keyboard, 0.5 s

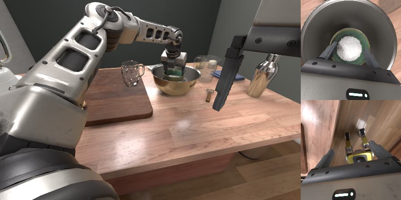R 144 98 102, 0 100 0, 72 0 -70, 110. L 130 244 626, 20 90 39, 89 0 -46, 81. Camera 359, 0 56 83, 100 0 0

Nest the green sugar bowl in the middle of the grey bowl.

L> f35 z2
